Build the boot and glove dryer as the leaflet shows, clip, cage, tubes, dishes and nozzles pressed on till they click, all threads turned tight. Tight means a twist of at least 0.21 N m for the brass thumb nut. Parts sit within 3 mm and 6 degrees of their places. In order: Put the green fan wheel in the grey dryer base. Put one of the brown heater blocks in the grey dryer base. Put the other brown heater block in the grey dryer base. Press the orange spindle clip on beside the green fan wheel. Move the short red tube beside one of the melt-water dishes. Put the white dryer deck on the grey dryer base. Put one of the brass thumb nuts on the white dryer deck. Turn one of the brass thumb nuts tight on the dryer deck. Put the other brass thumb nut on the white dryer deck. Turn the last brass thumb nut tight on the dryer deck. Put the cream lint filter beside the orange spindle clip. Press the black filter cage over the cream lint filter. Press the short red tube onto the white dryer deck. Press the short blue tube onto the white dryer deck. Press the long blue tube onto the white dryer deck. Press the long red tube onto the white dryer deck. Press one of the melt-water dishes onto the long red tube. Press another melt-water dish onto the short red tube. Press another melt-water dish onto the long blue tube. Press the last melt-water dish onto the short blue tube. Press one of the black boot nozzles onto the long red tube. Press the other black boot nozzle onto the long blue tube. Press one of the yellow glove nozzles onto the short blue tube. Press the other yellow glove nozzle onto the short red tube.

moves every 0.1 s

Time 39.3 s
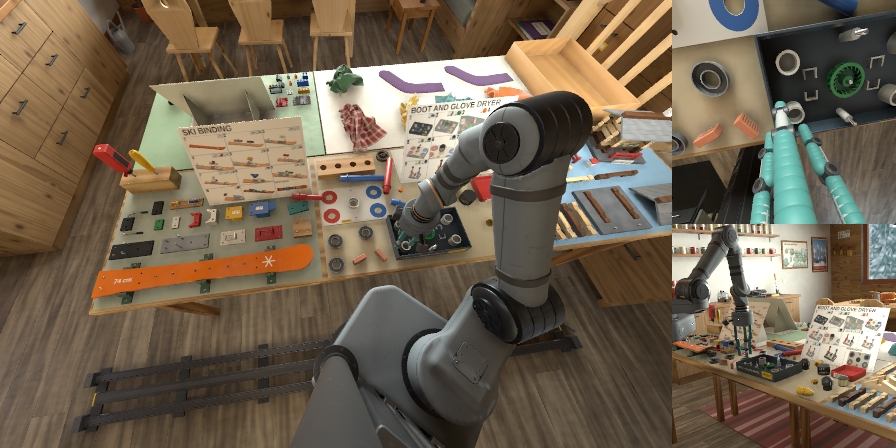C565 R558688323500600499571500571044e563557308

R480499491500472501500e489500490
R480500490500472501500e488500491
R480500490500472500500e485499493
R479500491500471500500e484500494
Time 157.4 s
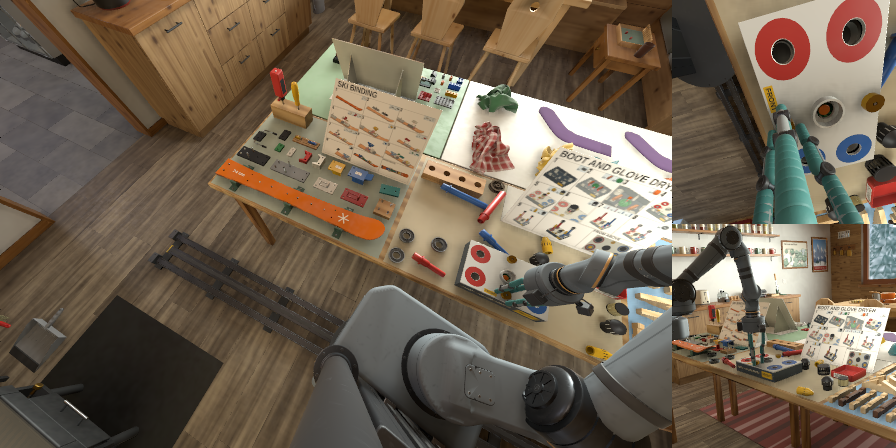C565 R636691279499600500496500600035e624561264

hold
R500500500
hold
hold
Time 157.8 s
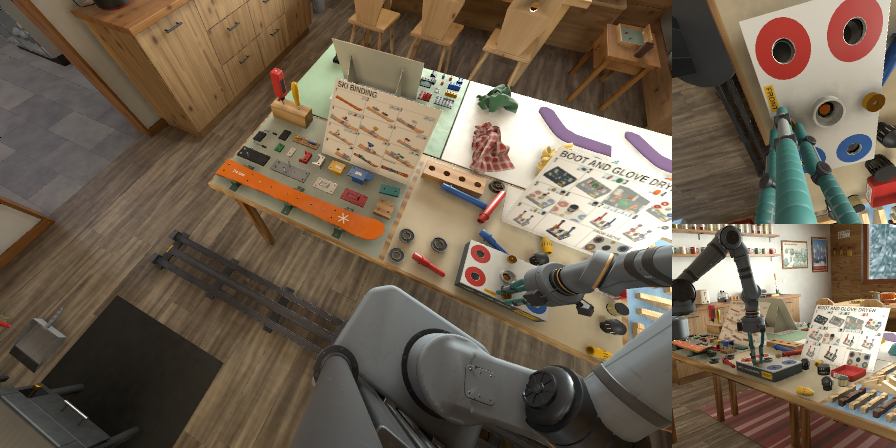C565 R636691279499600500496500600026e624561264

hold
hold
hold
R500500500500512500500
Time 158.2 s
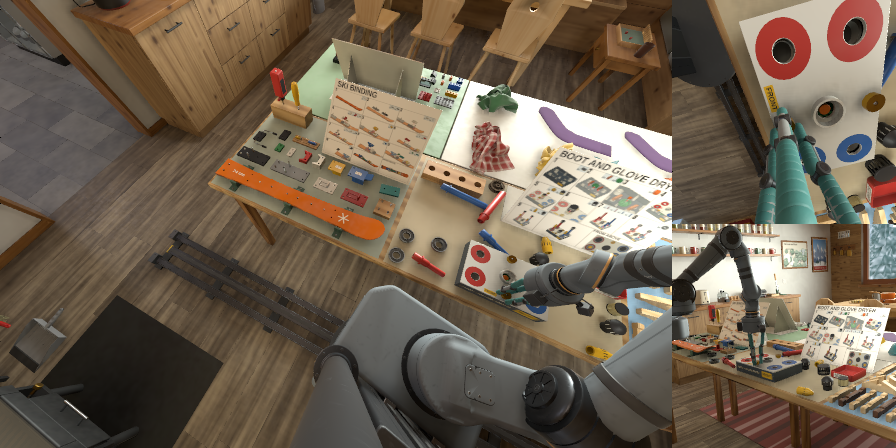C565 R636691279499600500496500600025e624561264

R500500500500532500500
R500500501500545500500e499501499
R500500501500549500500
R500500500500550500500
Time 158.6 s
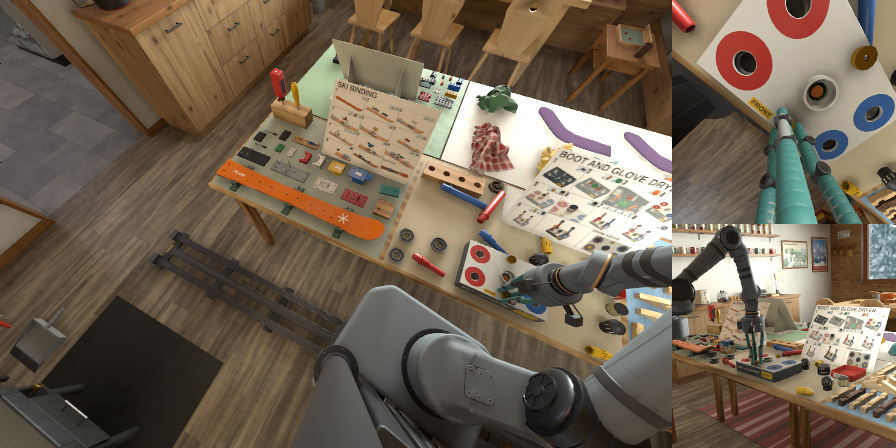C565 R636692279499600500554500584025e625562264

R500500500500550500500
R500500500500549500500
R501500500500549501500
R501500500500550501500
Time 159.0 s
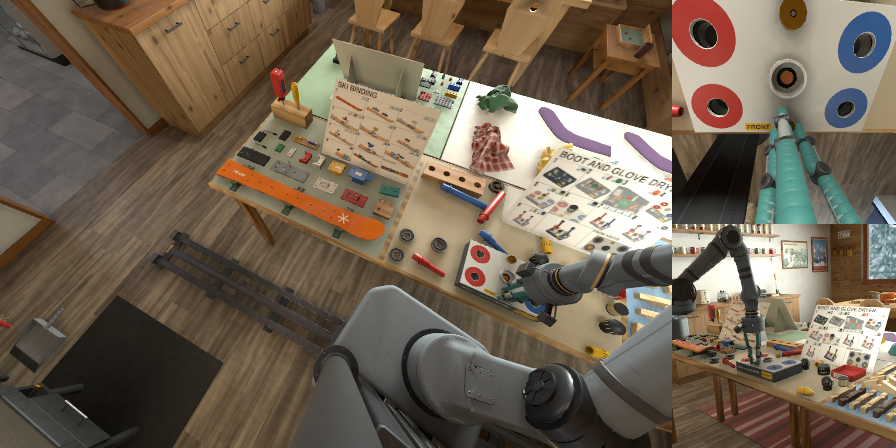C565 R636691279499600500597501524025e625561264

R501500500500550500500e499500499
R501500500500550500500
R501500500500549500500
R501500500500549501500
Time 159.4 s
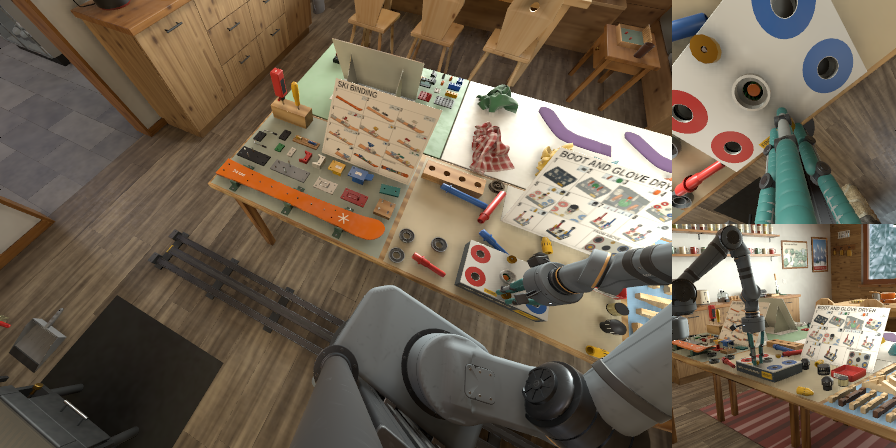C565 R636691279500600500587500450025e625561265

R501500500500550501500
R500500499500550500500
R500500499500550500500
R500500499500550500500
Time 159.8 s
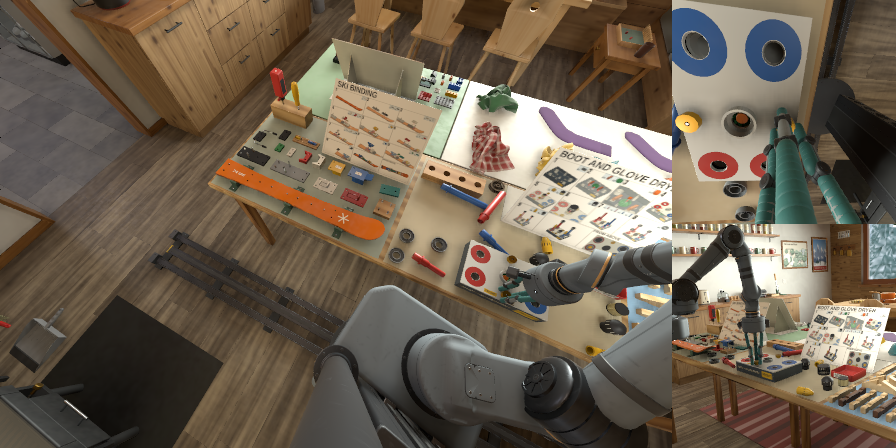C565 R636691279499600499527500404025e626560266

R500500499500549500500
R500500499500549500500
R500500499500549500500e499500498
R500500499500550500500
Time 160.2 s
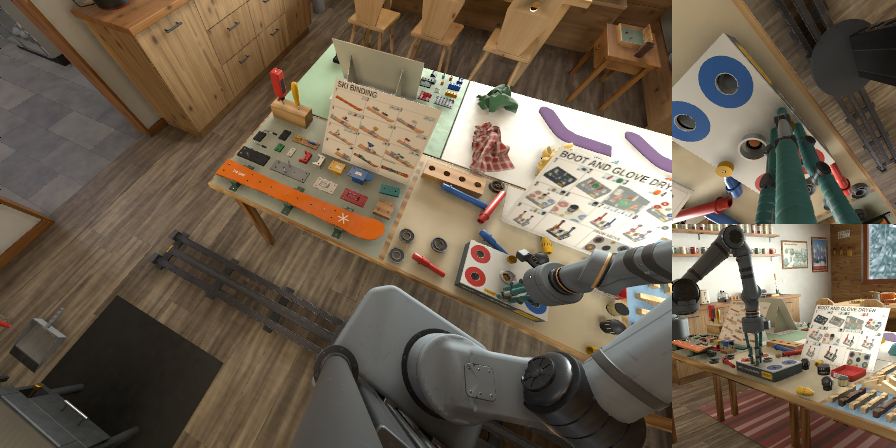C565 R636691279499600499454499411025e626560266

R500500499500550500500
R500500499500550500500
R499500499500549500500
R499500500500549500500
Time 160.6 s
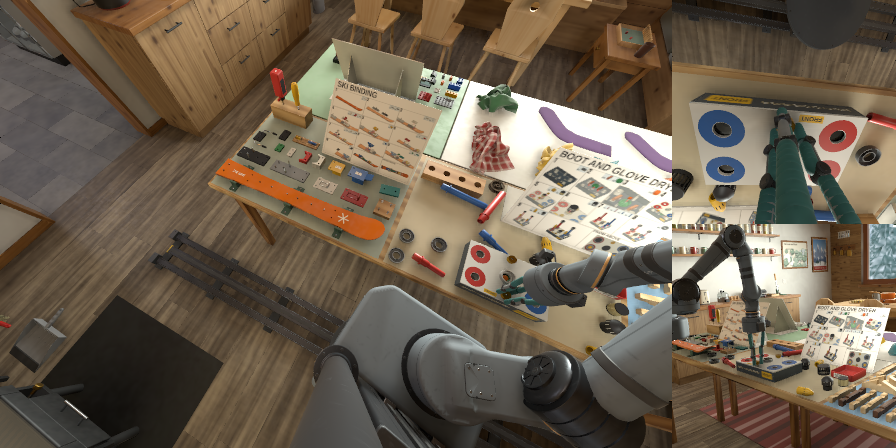C565 R636691279500600499405499468025e626560267

R499500500500549500500
R499500500500538500500
R499500500500518500500
hold
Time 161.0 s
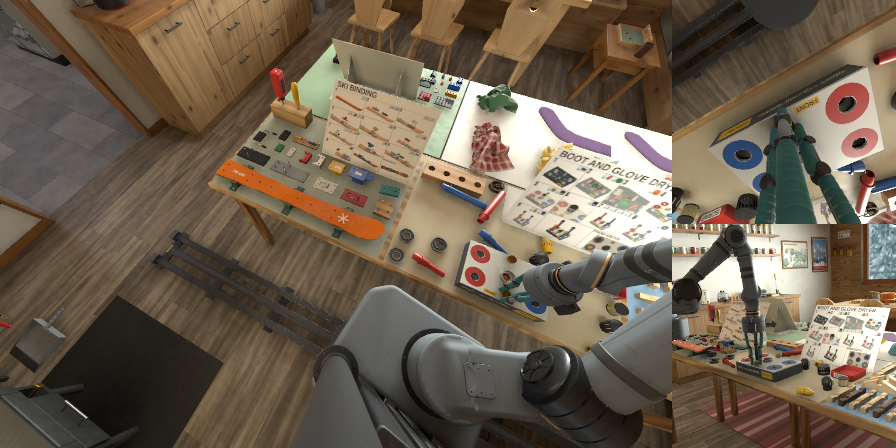C565 R636691279499600499402500521025e627560268

hold
R499500500500500500510
hold
hold
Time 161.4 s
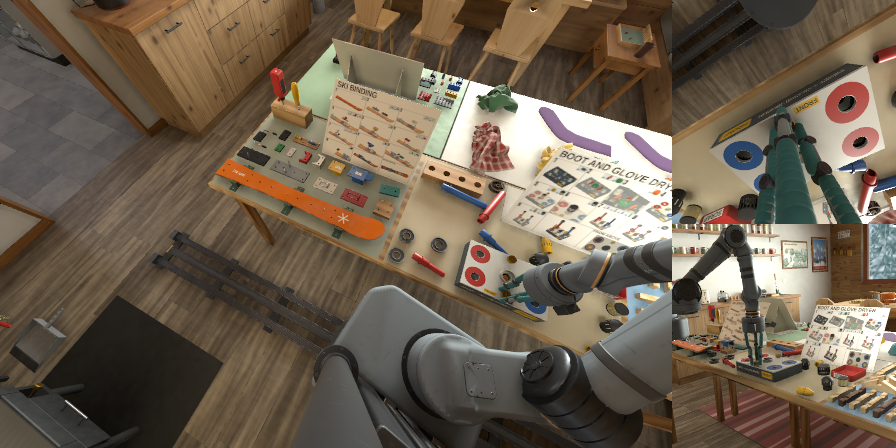C565 R636691279499600499402500522030e627560268

hold
R501500500500496500500
R501500500500478500500
R500500500500460500500
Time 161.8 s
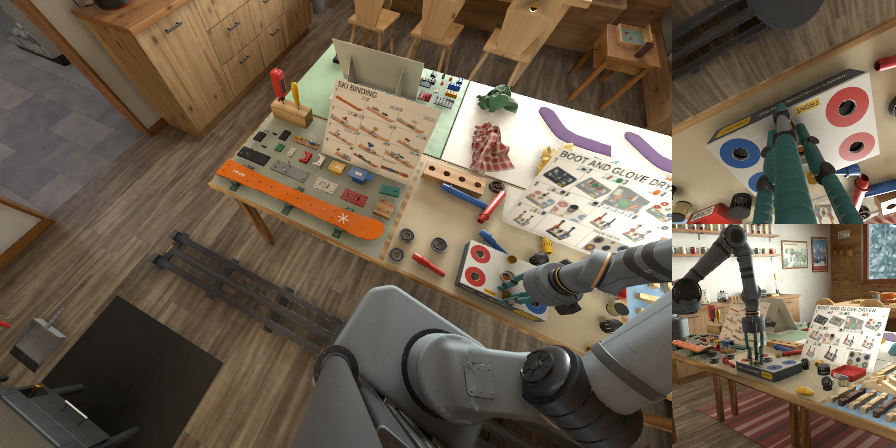C565 R636691279499600499400500507035e627560268

R500500500500452500500
R500500500500451500500e497501495
R500500500500450500500
R500499500500450500500
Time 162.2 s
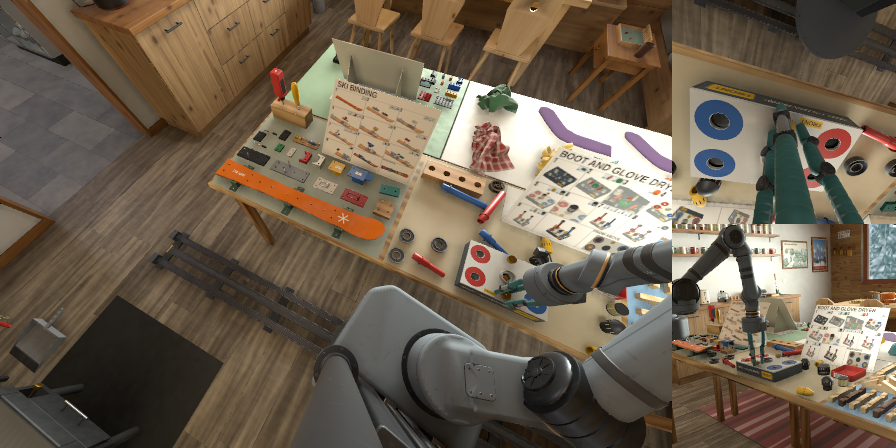C565 R636691279500600499422499437035e626560267

R500500500500451500500
R500500500500451500500
R500500500500451501500e498502494
R500500500500451501500
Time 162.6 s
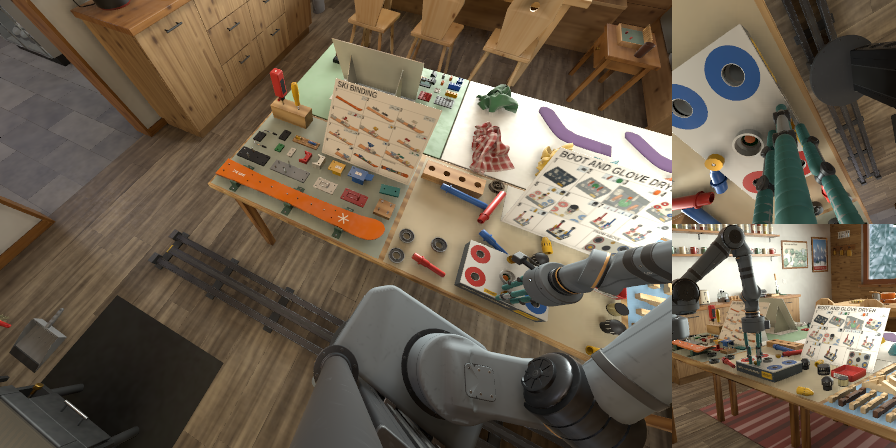C565 R636691279499600499487499401035e626560266

R500500500500450500500
R500500501500450500500
R500500501500451500500
R500500500500451500500
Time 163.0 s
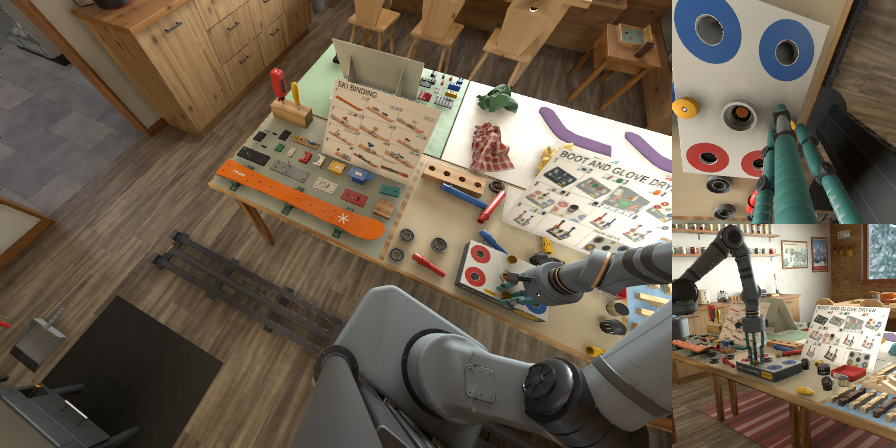C565 R636691279500600499559500419035e625561265

R500500499500450500500
R500500500500450500500
R500500500500451500500e498502496
R500500500500451500500
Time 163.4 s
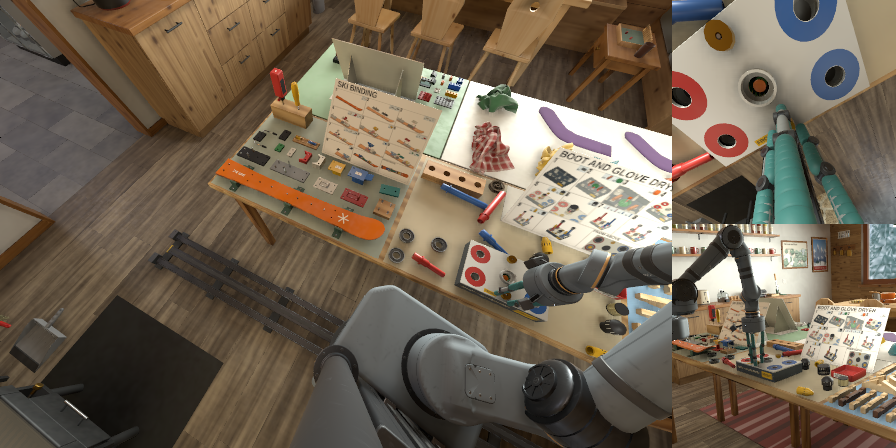C565 R636691279500600500599500483035e625561265

R500500499500451500500
R500500500500451500500
R500500500500450500500
R500500500500450500500
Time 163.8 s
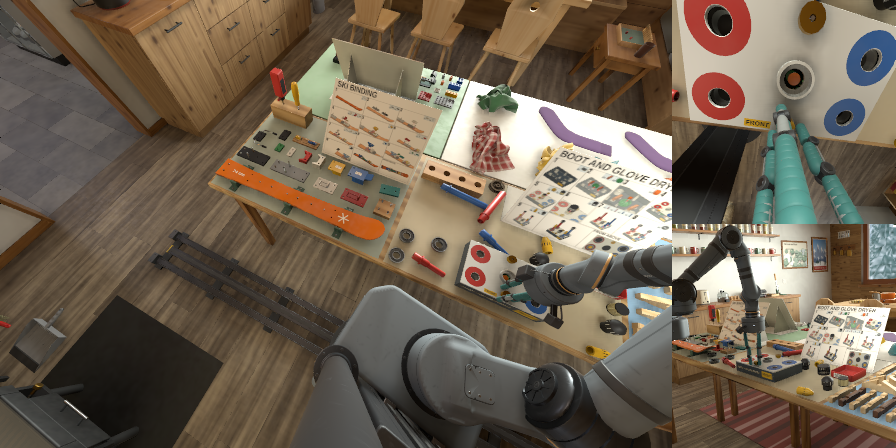C565 R636691279499600500583500556035e625561264

R500500500500451500500
R500500500499451500500
R500500500499450500500
R500500501500454500500
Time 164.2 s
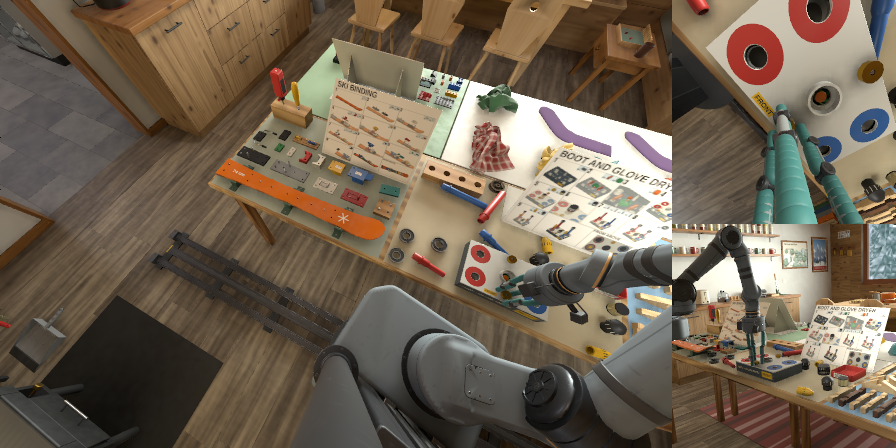C565 R636691279499600499521501598035e625561264

R501500500500472500500
R500500500500490500500
R500500500
R500500500500501500479
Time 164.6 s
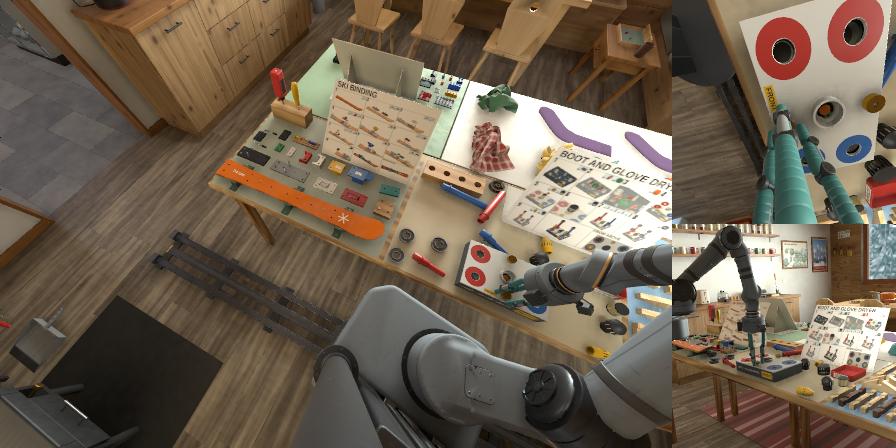C565 R636691279499600499495501600035e625561264

hold
hold
hold
hold
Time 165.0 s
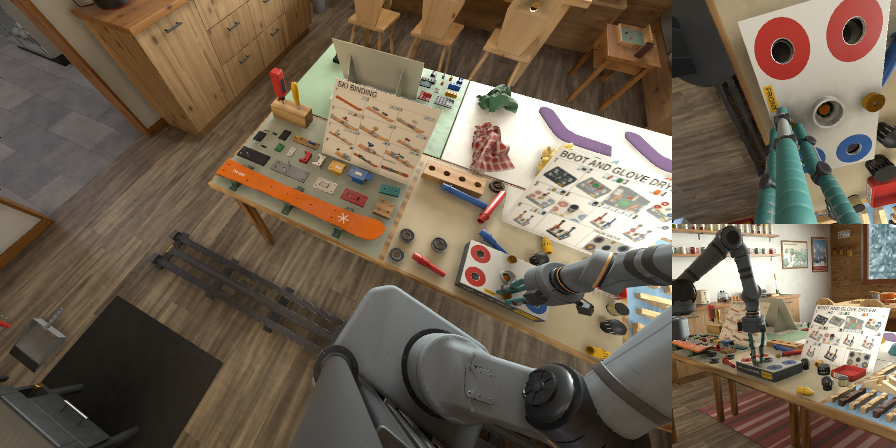C565 R636691279499600499496501600026e625561264

hold
hold
hold
R500500500500503500500
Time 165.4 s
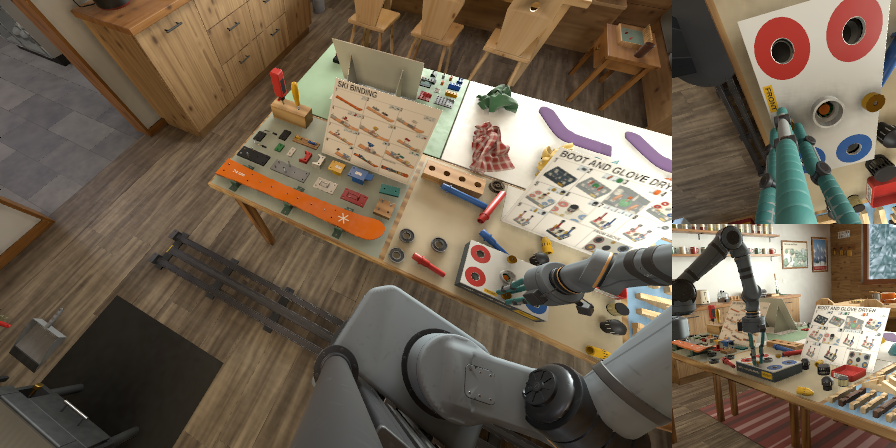C565 R636691279499600499496501600025e625561264

R500500500500521500500
R500500500500540500500e499501498
R500500500500548500500
R500500500500549500500
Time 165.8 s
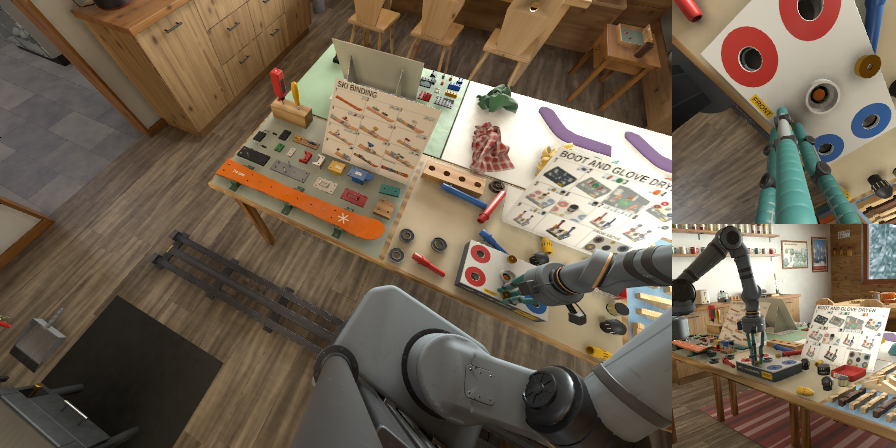C565 R636691279499600499545501589025e625561264

R500500500500549500500
R500500500500550500500
R500500500500550500500
R500500500500549500500e500500500
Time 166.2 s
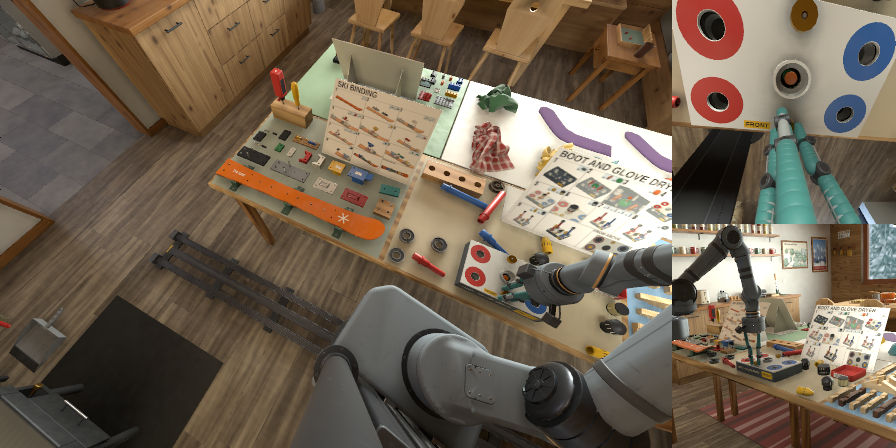C565 R636691279499600500594501533025e625561265

R500500500500549500500
R500500500500550500500
R500500500500550500500
R500500500500549500500
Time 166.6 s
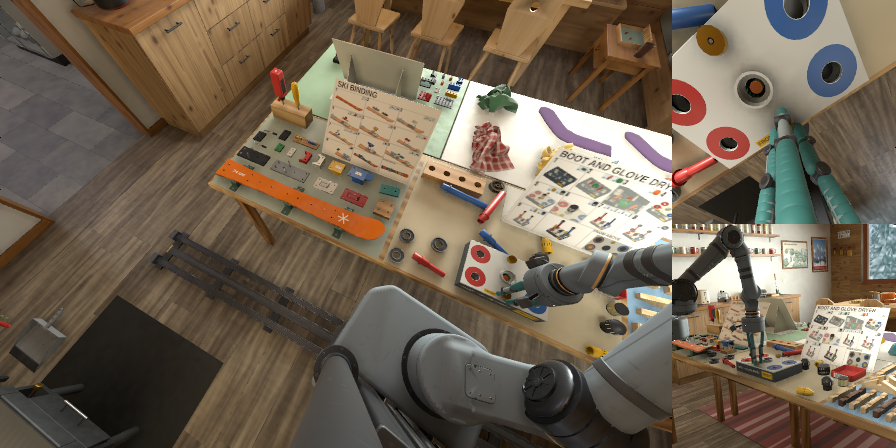C565 R636691279500600500591500459025e625561265

R500500500500549500500
R501500500500550500500e499501498
R501500500500550500500
R501500500500550500500
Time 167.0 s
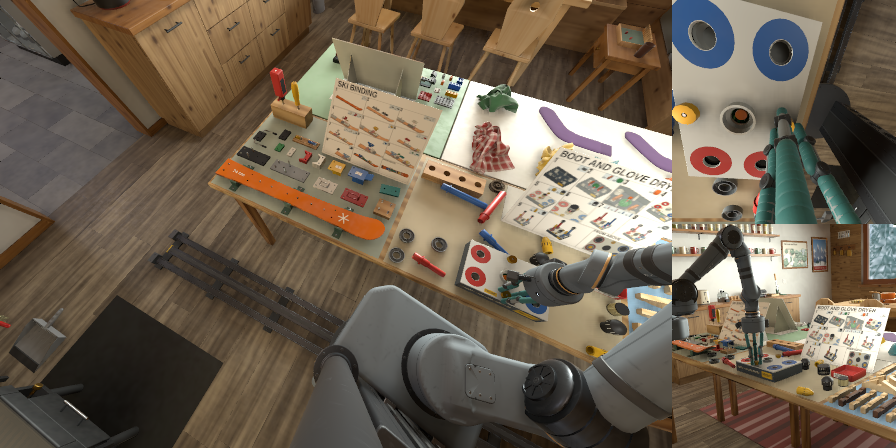C565 R636691279500600499537500407025e625560265

R501500500500550500500
R501500500500549500500
R501500500500549500500
R501500500500549500500
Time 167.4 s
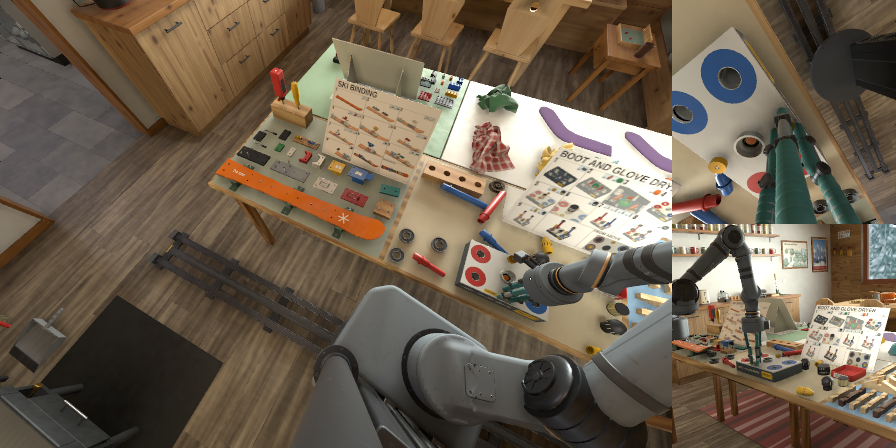C565 R636691279500600499463499407025e626560266

R501500500500550500500
R501500500500550500500
R501500499500549500500
R501500499500549500500
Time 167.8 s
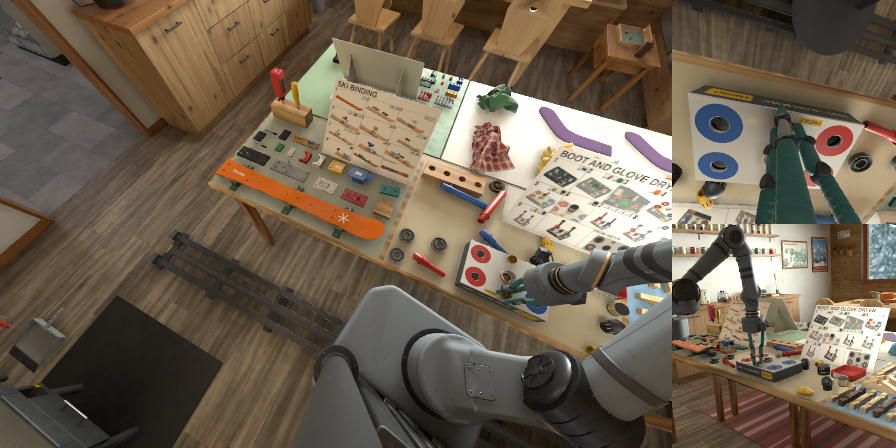C565 R636691279500600499409499459025e626560267

R501500499500550500500
R501500499500546500500
R501500499500528500500
R501500499500510500500
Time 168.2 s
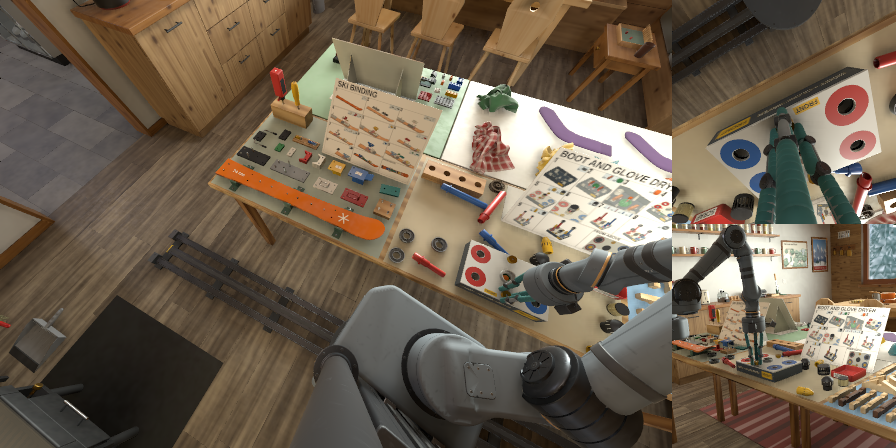C565 R636691279499600499402500519025e627560268

hold
hold
R501500499500499500510
hold
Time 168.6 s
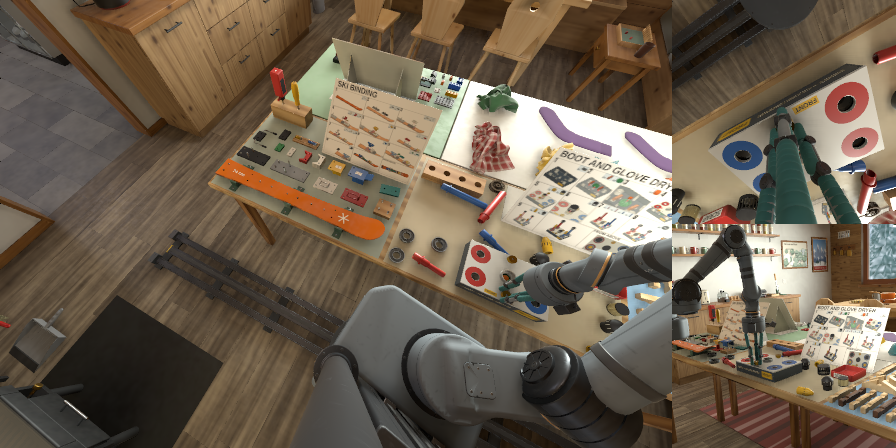C565 R636691279499600499402500521027e627560268

hold
hold
R499500500500496500500
R499500500500479500500
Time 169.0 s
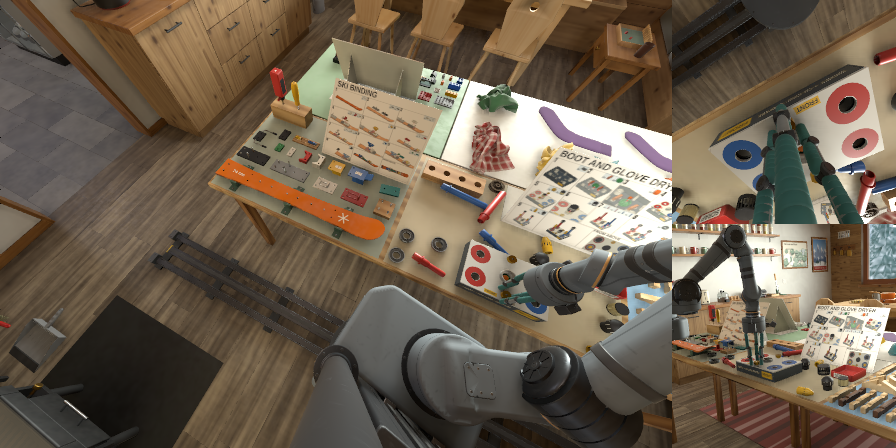C565 R636691279499600499402500519035e627560268

R500500500500460500500
R500500500500452500500
R500500500500451500500
R500500500500450500500e498501496
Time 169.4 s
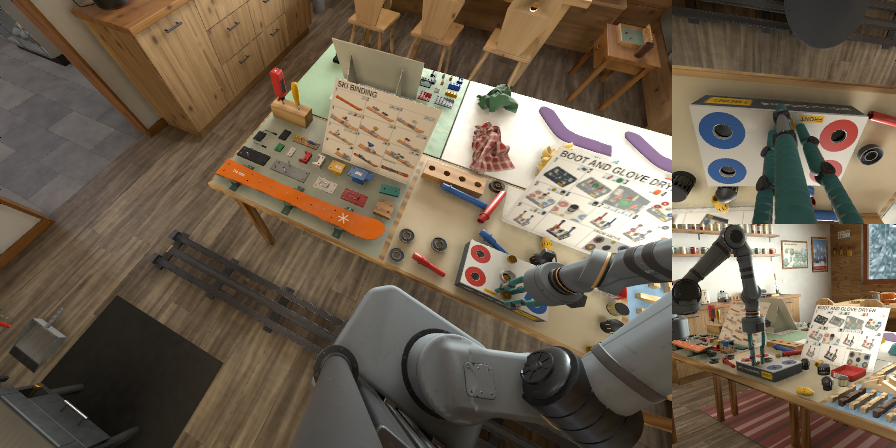C565 R636691279500600499412499453035e627560268

R500500500500450500500
R500500500500451500500
R500500500500451501500
R500500500500451501500e499501495
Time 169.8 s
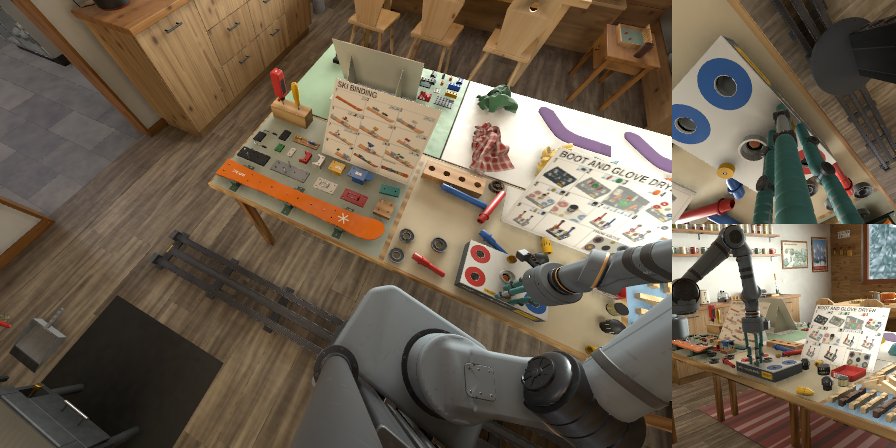C565 R636691279499600499469499405035e626560267

R500500500501451500500
R500500500501450500500
R500500500500450500500
R500500501500451500500
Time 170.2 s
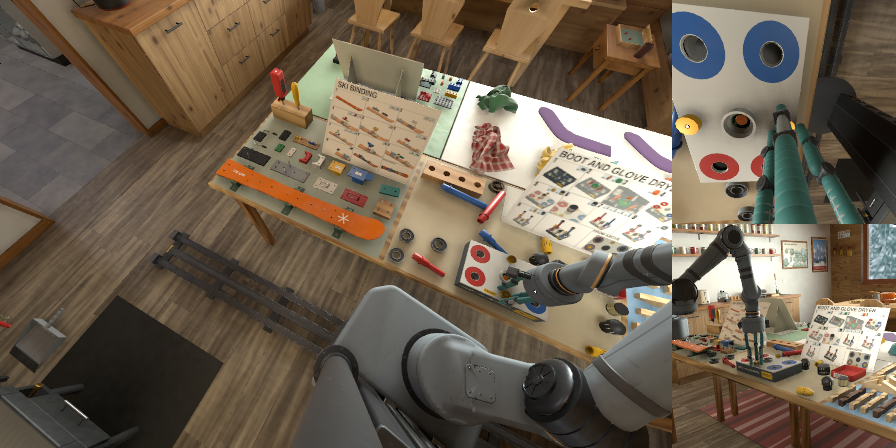C565 R636692279499600500544500410035e626561266

R500500500500451500500
R500500499500451500500
R500500500500450500500
R500500501500450500500
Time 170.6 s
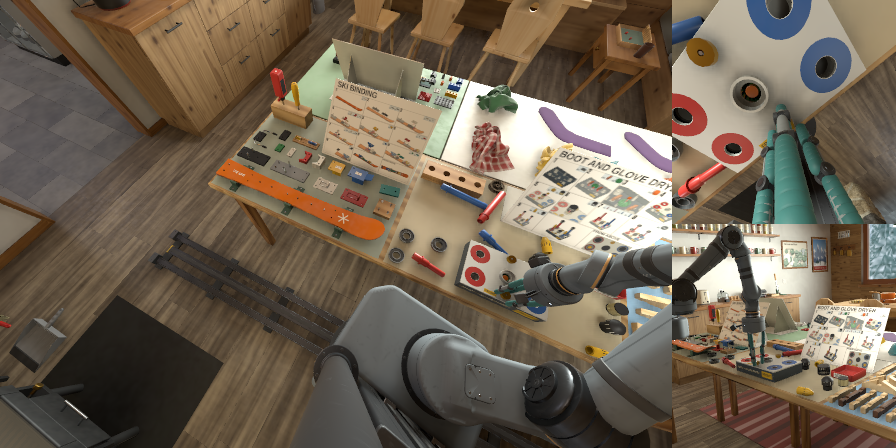C565 R636692279499600500594501465035e625561265

R500500500500451500500
R500500500500451500500
R500500500500451500500
R500500500500450500500
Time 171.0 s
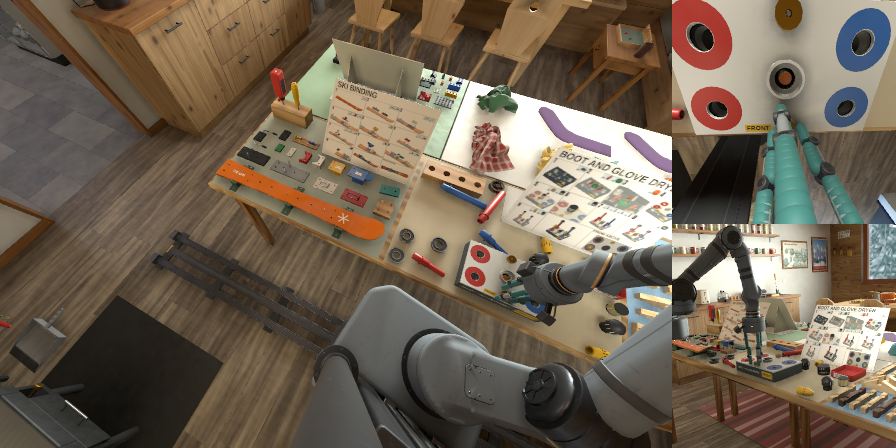C565 R636692279499600500592501539035e625561264

R500500500500450500500
R500500500500451499500
R500500500500451499500
R500500500500450500500
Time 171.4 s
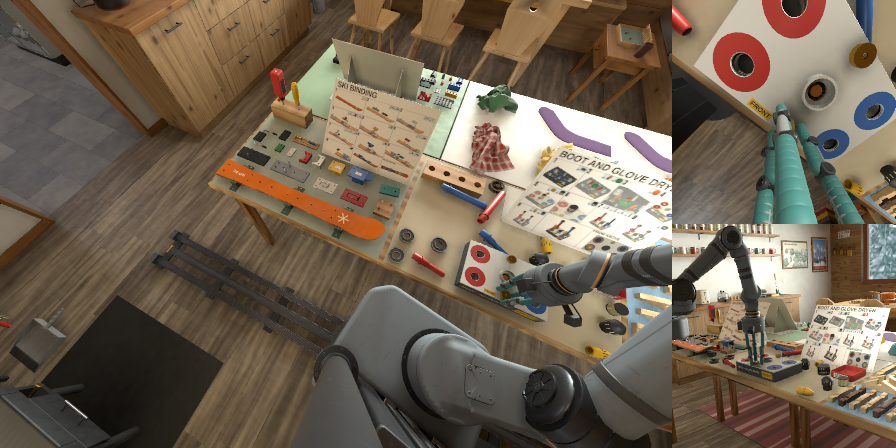C565 R636692279500600500539501592035e625561264

R500500501500454500500e498502497
R500500500500472500500
R500499499500491500500
hold
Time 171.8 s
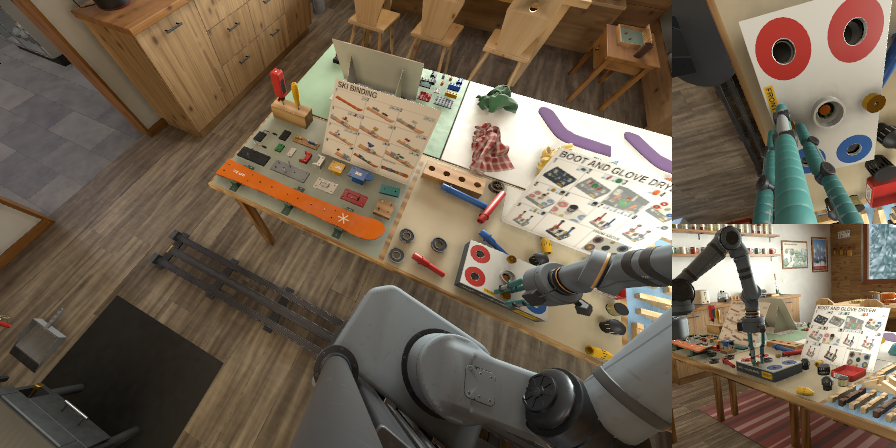C565 R636691279499600500496500600035e624562264

R500500500500500500479
hold
R500500500
hold
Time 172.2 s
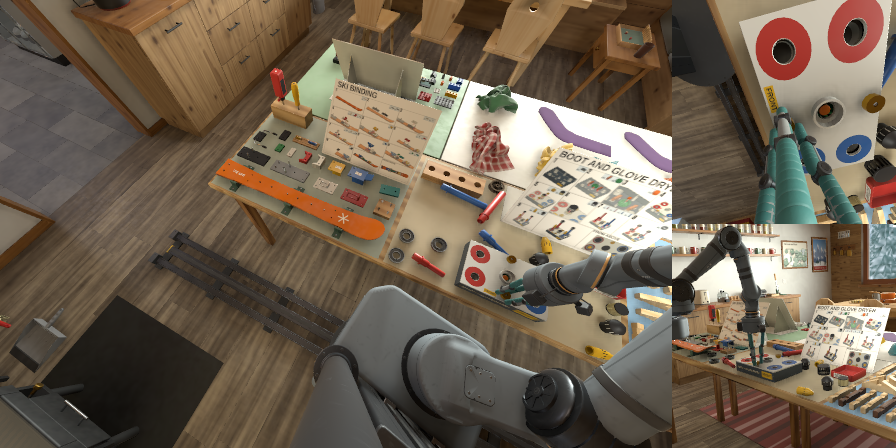C565 R636691279499600500495500600027e624562263

hold
hold
hold
hold
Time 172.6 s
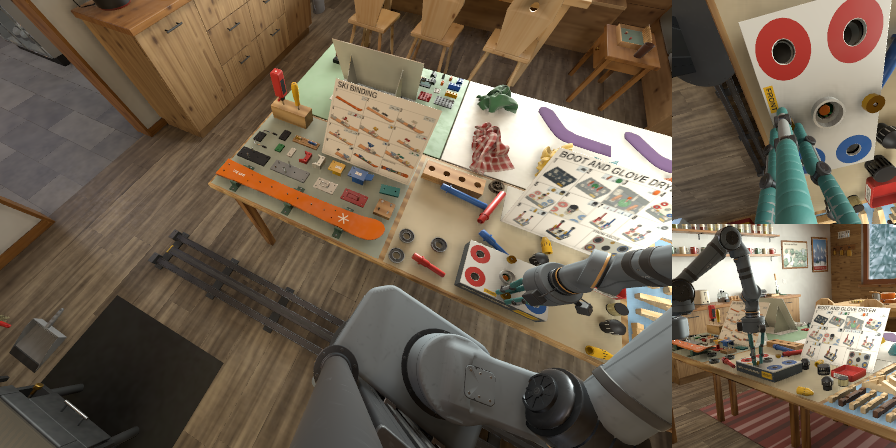C565 R636691279499600500496500600025e624562263

R501500500500504500500
R501500500500523500500
R501500500500543500500
R501500500500551500500
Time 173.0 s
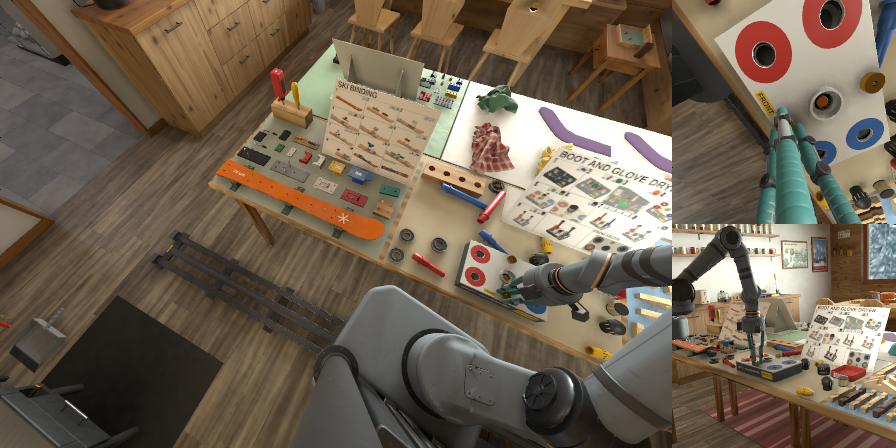C565 R636691279499600500529501596025e625562264

R501500500500553500500
R500500500500553500500
R500500500500553500500
R500500500500553500500
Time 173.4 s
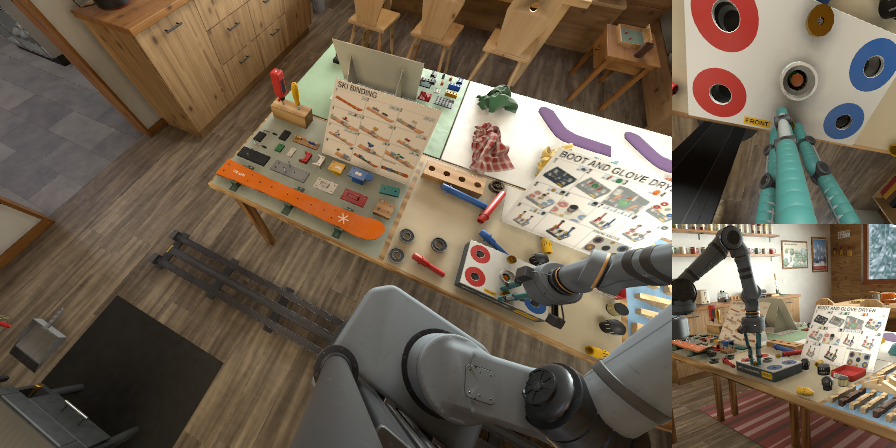C565 R636692279500600500590501545025e625561265

R500500500500553500500
R500500500500554500500
R500500500500554501500
R500500500500555501500e500501497
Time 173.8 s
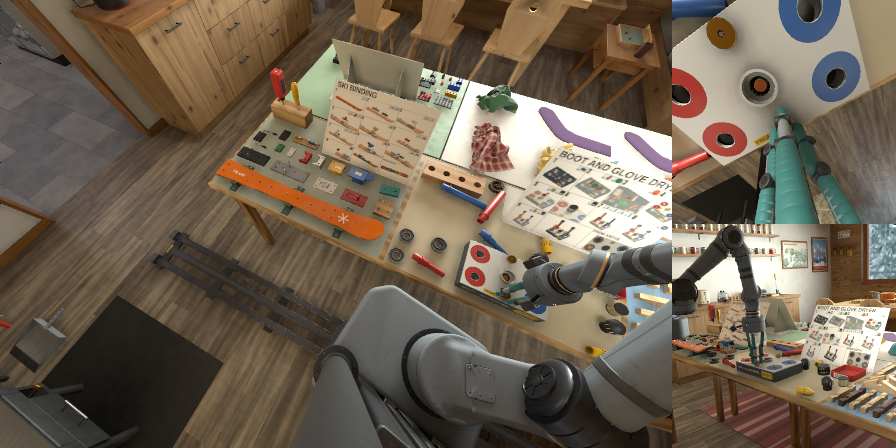C565 R636692279499600499595501468025e626561266

R500500500500556500500
R500500501501556499500
R501500501501557499500
R501500500500557501500
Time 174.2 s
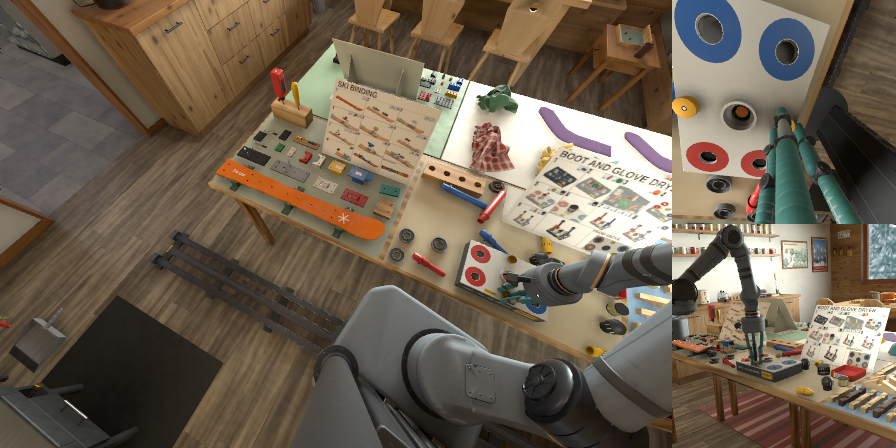C565 R636691279500600500543500409026e626561266

R500500499500557501500
R500500500500559500500e501501502
R500500501500554500500
R501500501500535499500
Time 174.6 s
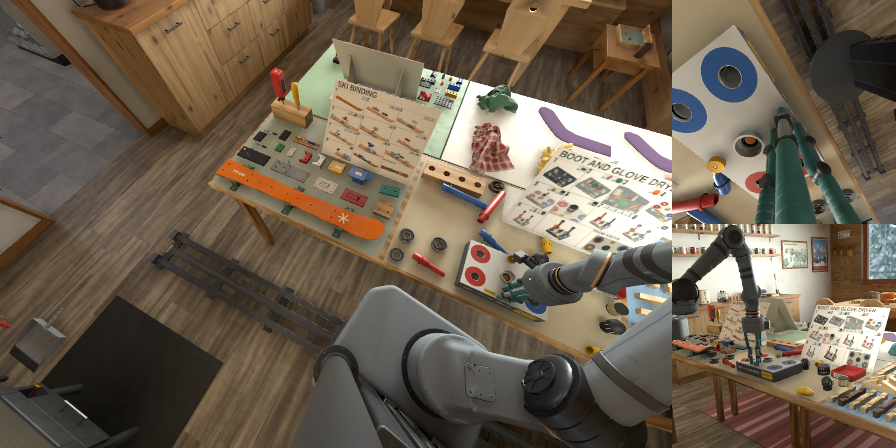C565 R636691279499600499466499406026e627561267

R501500500500515500500
hold
hold
R500500500500501500511
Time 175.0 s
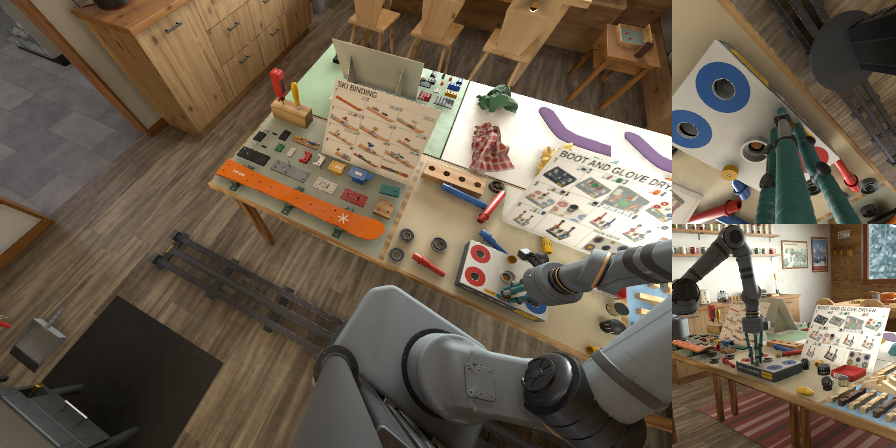C565 R636691279499600499455499411025e626560267

hold
hold
hold
R500496500
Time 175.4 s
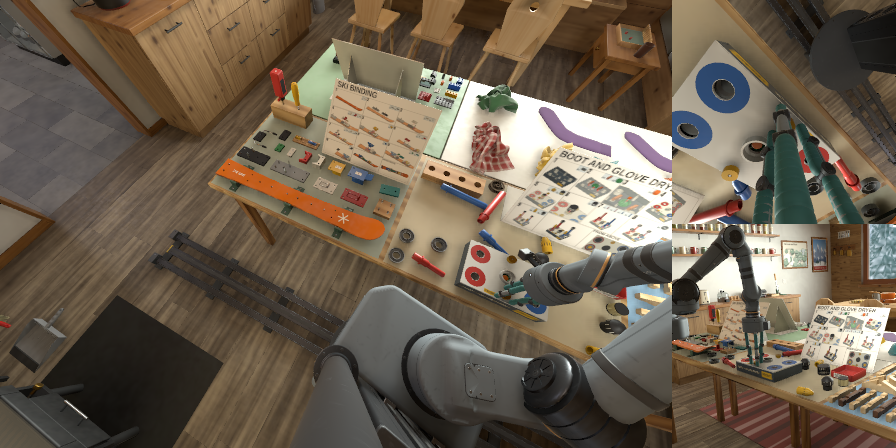C565 R636691279499600499454499411036e626560267

R500489500
R500482500
R499477499
R500478499
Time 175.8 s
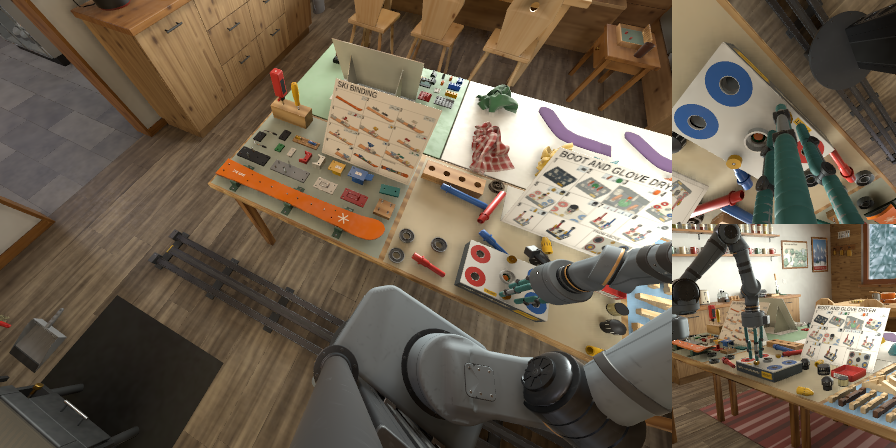C565 R636684279500600500454499411036e623555263

R500483500
R500490500
R500496500
hold
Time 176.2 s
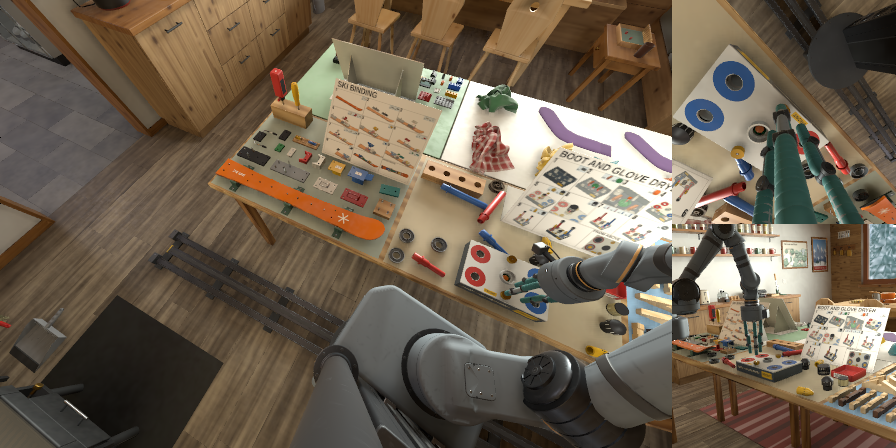C565 R636679279499600499454499411036e620551260

hold
hold
B501494500
B503483500
B505470500
